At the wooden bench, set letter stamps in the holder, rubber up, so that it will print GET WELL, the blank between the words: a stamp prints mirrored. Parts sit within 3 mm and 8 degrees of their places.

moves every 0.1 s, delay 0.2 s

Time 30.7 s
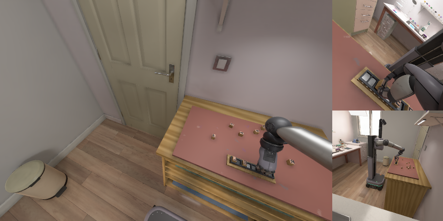C545 R598630295524597510458520411008t513524604i513553605m506538554r492536548e599561243 E523545

R498502499502499503500
R500501497505498508500
R502501496508497511500
R502502497509497510500
R501502498508498507500
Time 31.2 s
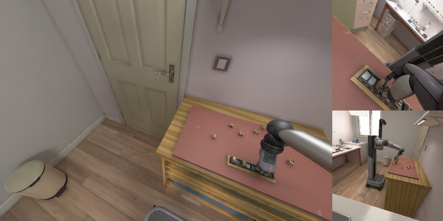C545 R598632294518597514458521412008t513524604i513553605m506538554r492536548e599562242 E523545

hold
hold
hold
hold
R500501500500499502500t502510498i501491498
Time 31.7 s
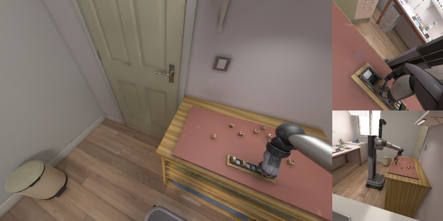C545 R598633294510597522458525413008t513524604i513553605m506538554r492536548e601564236 E523545

R500502500499498504500t502513497i502488497
R501503501496499505500m500500499r500500499
R500502501493499505500t501511497i501490497
R500502502490500505500t501508498i500493498
R500502503489500505500t501506499i500496499
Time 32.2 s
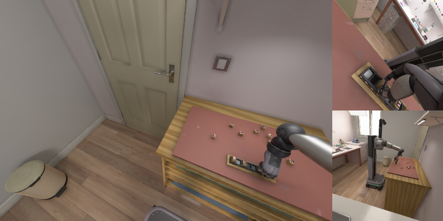C545 R598634295506598520458521411008t513524604i514552605m506538553r492536548e601564238 E523545

R500502503488500505500t501505499i500497499m500500501r500500501
R500502503488500505500t501504499i500498499m500500502r500500502
R500502502491500504500t500503499i500499500m500499503r500499503
R499502501494500503500m500499504r500499503
R499501500t500504499i500497499
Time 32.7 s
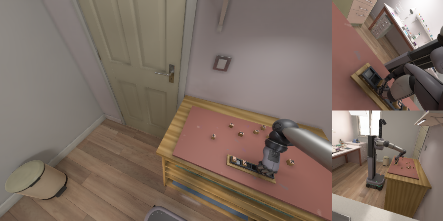C545 R599634295498600505458503409009t513524604i513553605m506537554r492536549e598566246 E523545

Rt500505499i500496499
Rt500504499
Rt501507499i501494499m500501499r500500499
Rm500501498
Rr500501498
Rt500503499i500497499r500500499
R499501500500500499500t500500499i499500500m500500501r500500501
Rt500498500i500502500
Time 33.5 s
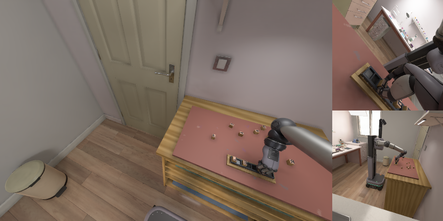C545 R599634295496600501458499409008t513524604i513553605m506537556r492535550e597567249 E523545

Rt500497500i500503500
R499495500t500496500i500504500m500499501
R499486499t500492500i500510500m500500501r500499501
R499475499t500484500i500518500m500499503r500499503e502494494
R499467499t500485500i500517500m500500504r500499504
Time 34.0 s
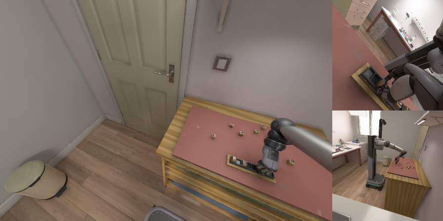C545 R599634295497600501458499409014t513520604i513556605m506537557r492535551e597567249 E523545

R499469500
R498477500m499500503
R498487500r500500501
hold
hold
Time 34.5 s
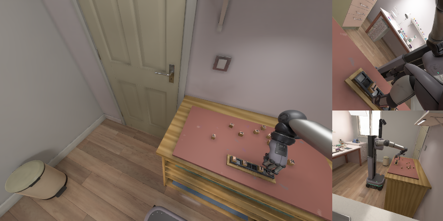C545 R599623295497600501458500409038t513505604i513574605m505536562r492534555e597563247 E523545

hold
hold
B500497501
B500489505
B501478511
B502466517
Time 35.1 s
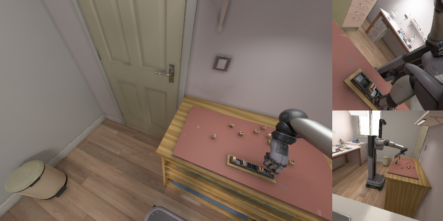C545 R599622295497600501458500409039t513504604i513574605m505536562r492534555e598562247 E523545

R503501499500500501500 B503455522
R502500499 B503447526
B504442529
B504438531
B505436532
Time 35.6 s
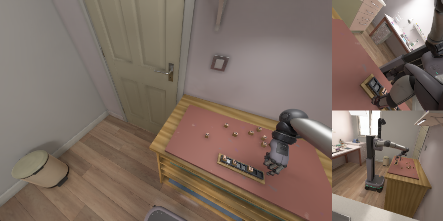C545 R599622295496600501458499409039t513504604i513574605m505536562r492534555e598563247 E523545

B505437532
B504440531
B503444528
B503451524
B503460520
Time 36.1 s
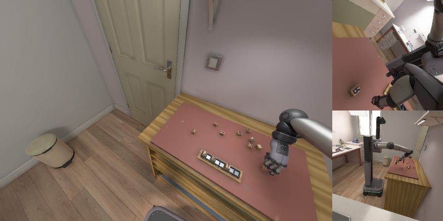C545 R599622295496600501458499409039t513504604i513574605m505536562r492534555e597562247 E523545

B502470515
R497499501 B501481510
hold
hold
hold
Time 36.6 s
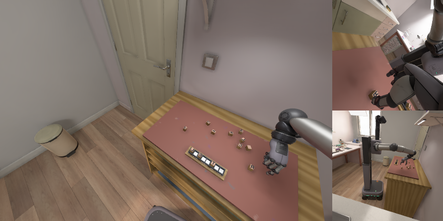C545 R598622295496600501458499409039t513504604i513574605m505536562r492534555e596562247 E523545

hold
hold
hold
hold
hold
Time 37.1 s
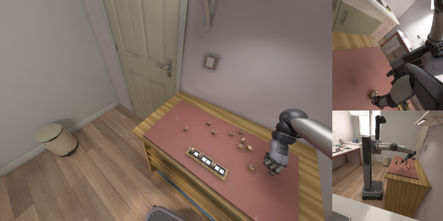C545 R599622295496600501458499409039t513504604i513574605m505536562r492534555e597562247 E523545

R495499506500506500500
R491499513500512500500
R485499524500521499500
R480499533500529499500
R475499542500537499500
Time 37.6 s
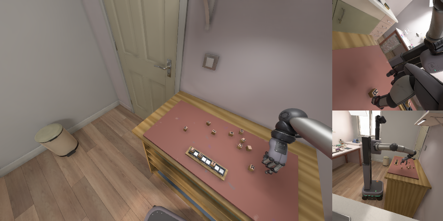C545 R598622297496600501453499412039t513504604i513574605m505536562r492534555e597563248 E523545

R471499548500543500500
R468499553500548500500
R465499557500552500500
R463499560499554499500
R462499562499556500500e489503515
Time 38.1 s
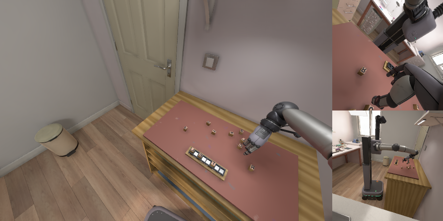C545 R588622314498600502414500448039t513504604i513574605m505536562r492534555e592565258 E523545

R463499562500556500500
R464499561500555500500
R466502558500553500500
R467507555500549500500
R470512549501544500500
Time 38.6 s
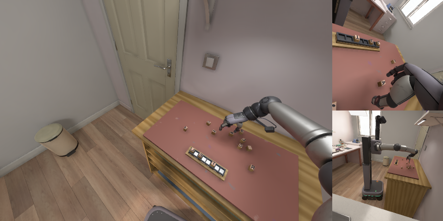C545 R573622340501600500403501525039t513504604i513575605m505536562r492534555e586565265 E523545

R474516543501538500500
R480515533501530500500
R485513523501522500500
R491508513
hold
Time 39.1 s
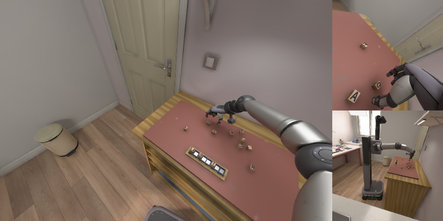C545 R562627360500600499436501577039t513504604i513575605m505536562r492534555e578563273 E523545

R499501501501502500500
hold
hold
hold
R501505499500501499500t500510500i500492500
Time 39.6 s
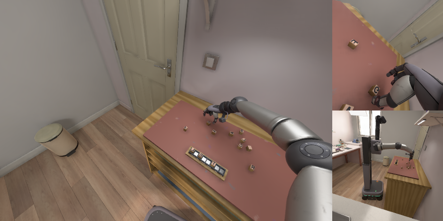C545 R560630364500600500445500583039t513504604i513575605m505536562r492534555e575563275 E523545

R502511498t500514500i500488500
R503516498i500488500
R502517498500501500500t500510500i500488500
R501514498t500508500i500490500
R500510499t500507500i500494500
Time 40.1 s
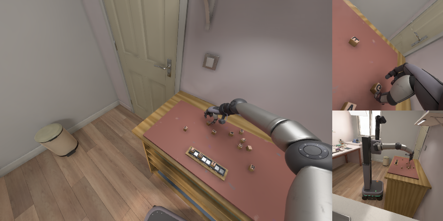C545 R561633363500600500446500584022t513515604i513564605m505536562r492534555e576565275 E523545

R499506499t500502500i500496500
Rt500503500
Ri500495499
Ri500499500
Ri500495499
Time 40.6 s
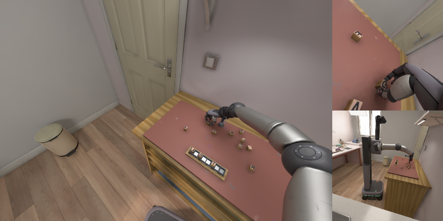C545 R561637363500600500446500584010t513523604i513555606m505536562r492534555e576567275 E523545

Rt500506498i501492498m500500498r500500498
Rt500505499i501493498m501500497
Ri501495499r500500497
Rt500503499i500497499m500500497
Rr500501498
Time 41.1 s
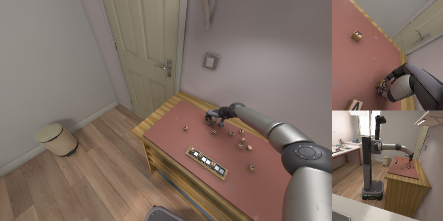C545 R561637363500600500446500584008t513524604i513552605m505536561r492534554e576567275 E523545

R499498500t500502499
hold
Rt500506499i501495499
Rt501508499i501494499m500500499r500500499
Rm500501498r500500498
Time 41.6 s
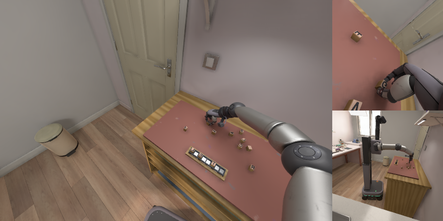C545 R561637363500600500446500584009t513523604i513552605m505536558r492535551e576567276 E523545

Rt501506499
Rt500504499i500495499
R499496499t500502499i500497499
R499491499m500499501r500500501
R499483496500498500500t500502499i501498499m500499502r500500502
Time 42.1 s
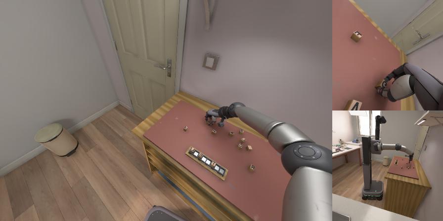C545 R561637363500600500446500584009t513524604i513553606m505537556r492535549e576567276 E523545

R498477492499494500500i500498500m500499503r500500503
R497473482498487500500t500502500
R496472471497477500500t500504499i500496499
R496476458496468500500t500503500i501496499
R495483447494459500500e520497480
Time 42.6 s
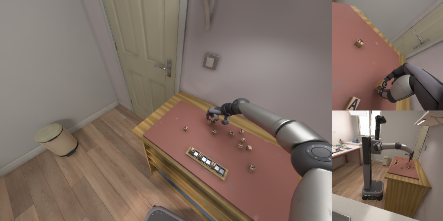C545 R561630360500600499439501579009t513523604i513553606m505536559r492535552e577563273 E523545

R494490439493452499500t500502500
R494495433493447497500i500498500m500500501
R493497429493444496500r500499501
R493498426493442495500i500498499
R493500426494442495500
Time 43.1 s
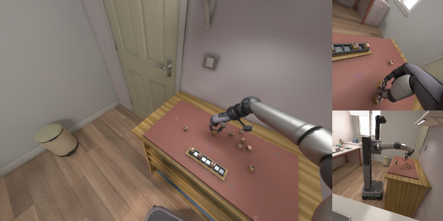C545 R559624336506600492404508527009t513523605i513553606m505536559r492535553e585561266 E523545

R493501428495444494500t500502500m500500501r500500501
R494503433496448494500e509490483
R494504440497454494500i500498500e508491484
R495504450498461495500e506492486
R496504462499470496500e504493489
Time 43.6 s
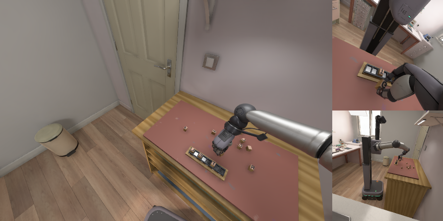C545 R557625307519598496415515450009t513523605i513553605m505536561r492534554e589556258 E523545

R497503475499480497500e503497493
R498501486
R498500494
hold
hold
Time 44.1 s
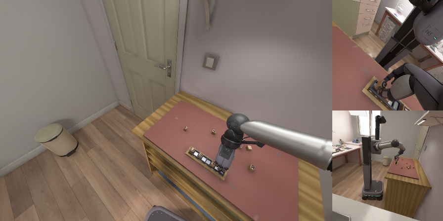C545 R556626294524597503438518424009t513523605i513553606m505536561r492534554e591553254 E523545

hold
hold
R499500500
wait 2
R498505500
R498509500500501500500
R499511500
R499510500
R499508500
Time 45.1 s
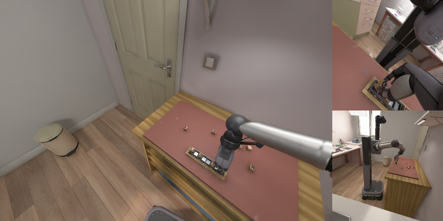C545 R556627294524597502438517424009t513523605i513553606m505536561r492534554e591554254 E523545

R498506499
R498503499501500501500
R497502498503499502500
R499501497507498506500
R501502496511497508500
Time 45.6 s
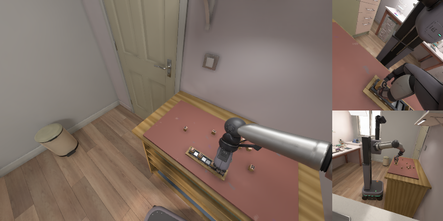C545 R556631294524597502437517424009t513523605i513553606m505536561r492534554e591555255 E523545

R502502496511498508500
R501502497509498505500
hold
hold
R499500500501500500500
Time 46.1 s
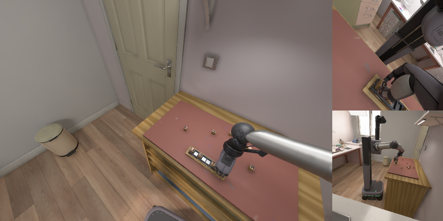C545 R556632294515598515438521424009t513523605i513553606m505536561r492534554e595557248 E523545

hold
hold
hold
R499500500502498501500
R500501499504497503500
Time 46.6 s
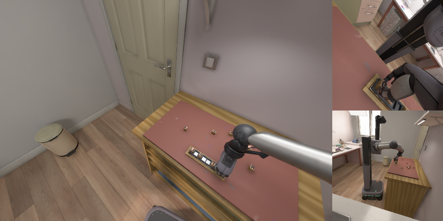C545 R556632293514597517438522425009t513523605i513553606m505536561r492534554e596557247 E523545

R500502500502497505500
R500502501498499507500
R501502502493500507500
R501501503491500508500
R501501503490500508500
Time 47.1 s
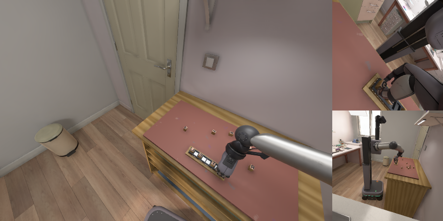C545 R556633294509598519439521423009t513523605i513553606m505536561r492534554e597558246 E523545

R501501502490500508500
R501501502492500506500
hold
hold
hold
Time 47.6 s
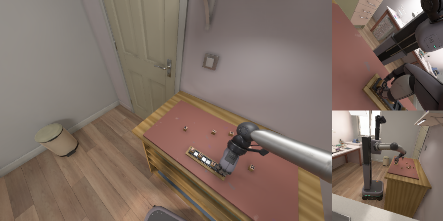C545 R557634294498600506438503422009t513523605i513553606m505536561r492534554e596561249 E523545

hold
Rt500501500i500499500
Rt501500500i500499500
Rt500498500i500502500
Rt500497500i500503500
R499496500t500496500i500504500
R499492500t500493500i500509500
R500486500500502500500t500486499i500516499m500500501r500500501
R502483502500505500500t500485499i500517499
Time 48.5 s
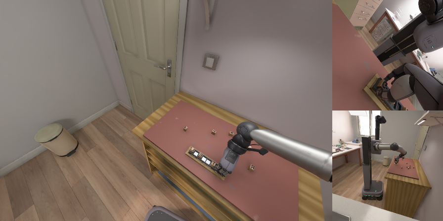C545 R557634294497600505438501422013t513520605i513555606m505536561r492534554e596562250 E523545

R506483504500511500500
R510485507499519500500m500500501
R515489511499528500500
R520494513499536500500e509504480
R524497516499543499500e510506477
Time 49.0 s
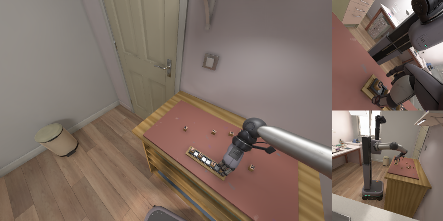C545 R559628295497600505429501429038t513504604i513574605m505536562r492534555e597559247 E523545

R527499517499548499500
R529499519499552500500
R531499520499555500500
R533499522499557500500
R534499522500559500500
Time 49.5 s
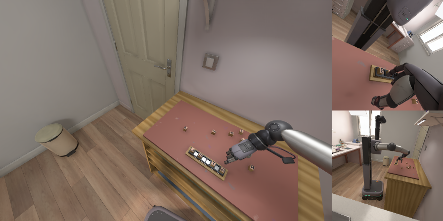C545 R569626302500600504401501484039t513503604i513574605m505536562r492534555e600561237 E523545

R534499522500560501500
R534499522500560501500e502497479
R533499521500558501500e499491487
R531499521500556501500e496483495
R529500520500552501500
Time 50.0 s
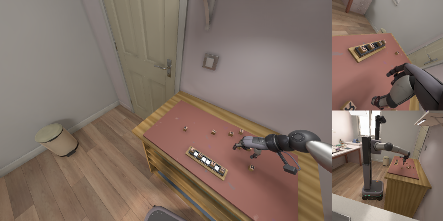C545 R584626311502600501423501564039t513503604i513574605m505536562r492534555e602561227 E523545

R526502519501548501500
R524505516501543501500
R521506513501537501500
R517506510501529501500
R512505507501521500500
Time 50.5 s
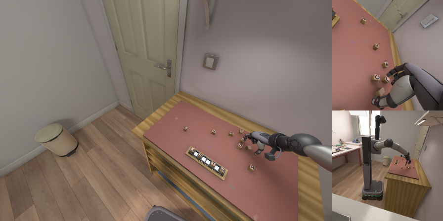C545 R597628319501600499487501599039t513503604i513574605m505536562r492534555e598550231 E523545

R507503504
R503501502500506500500
hold
R499499500
hold
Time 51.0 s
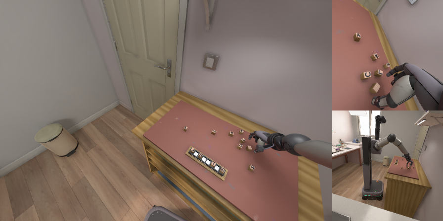C545 R602630322500600500516500599039t513503604i513574605m505536562r492534555e590540241 E523545

hold
hold
R499506500t500506500i500494500
R499512500t500514500i500487500
R499517500i500487500
R499517500t500511500i500488500
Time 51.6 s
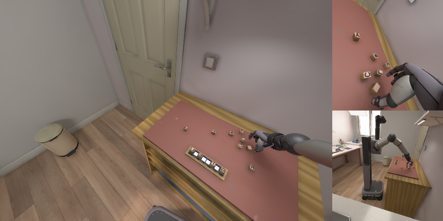C545 R602630322500600500517500599038t513504604i513573605m505536562r492534555e590540242 E523545

R499514500t500508500i500490500
R499510500t500508500i500496500
R499506500t500502500i500496500
Rt500502500
Rt500499500i500499500
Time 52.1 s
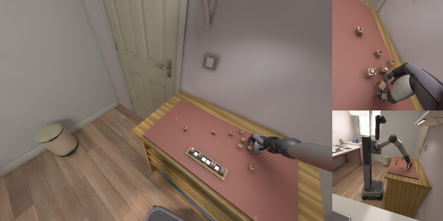C545 R602637322500600500517500599013t513521604i513556605m505536562r492534555e589542246 E523545

Rt500505499i500496499m500500499r500500499
Rt500502500i500499500m500501500r500500501
Rt500502500i500498500r500500501
Rt500505499i501494498m500500498r500500498
Rm500500497
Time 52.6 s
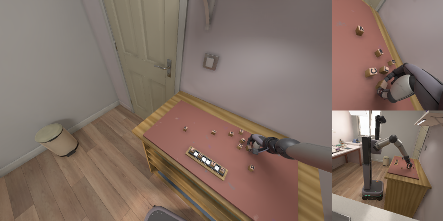C545 R602638322500600500517500599009t513523604i513554605m505536562r492534555e589542247 E523545

Rt500506499i500493499
Ri500495499m500500497r500500498e503503497
Rr500500498e506505494
Ri501494498m500500497r500500498e509508491
R499496500i501495499r500500498e509507488
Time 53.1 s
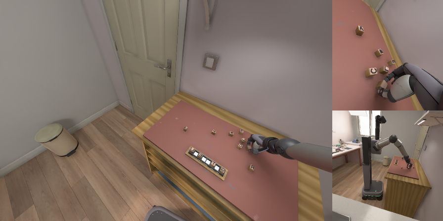C545 R602638322500600500517500599008t513524604i513552605m505537559r492534553e589542247 E523545

R499491499t501505499i501496499r500501498e508505486
R495483499500500499500e502496488
R490476498499501499500t500504499i500496499r500501500
R480473495498504498500t500503499i500497499m500500501e481470500
R468472492497507498500r500500501e462455511
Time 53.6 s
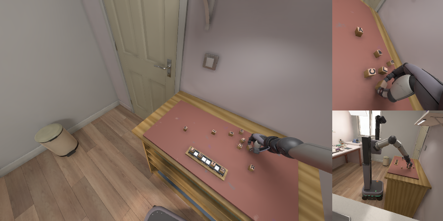C545 R602635322500600500517500599008t513524604i513553605m506537556r492535550e592544242 E523545

R455477487495511497500m500500502r500499501e454453514
R445484484494514497500t501505499i501495499e461464509
R439491481493516496500t501507499i501494499m500500499e469476506
R434496481493518497500r500501499
R432499481493518497500m500500498r500501498
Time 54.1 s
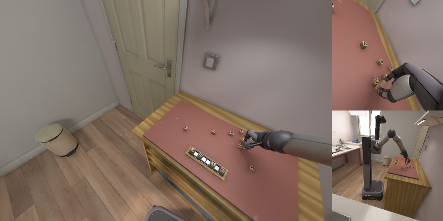C545 R588625318503600494527505596009t513524604i513553605m506537557r492534551e579529244 E523545

R431501481493518497500t500505499
R435503482492516497500t500503499i500496499
R441505482493515498500t500502499i500497499m500500501r500500501
R450505485494512499500m500500502r500499502
R461505489495510500500t500502500i500498500m500500503r500499503
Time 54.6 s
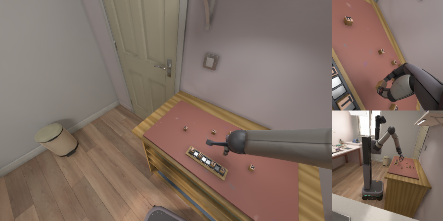C545 R561625311505598483551512585008t513524604i513553606m506537556r492535549e564521251 E523545

R474503493t500502500i500499500
R486502496498503500500m500500502r500500502
hold
Rm500500502r500500501
Rt500501499r500500501
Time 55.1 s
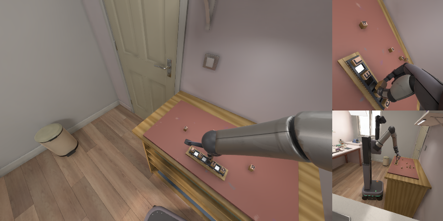C545 R546626306503597476562517577009t513523605i513554606m506536558r492534552e554521257 E523545

hold
Rr500500501
hold
R500499500t500502500i501497499
Rt500504500i501496499
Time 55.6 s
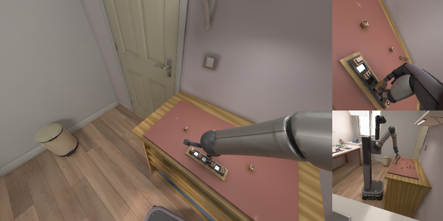C545 R545627306503597476562517577009t513523604i513553606m506536560r492534553e554521258 E523545

Rt500505500i501495499m500500499r500500499
Rt500506499m500500498r500500498
Rt500504499i500496499
Rt500503499i500497499
Rt500502500
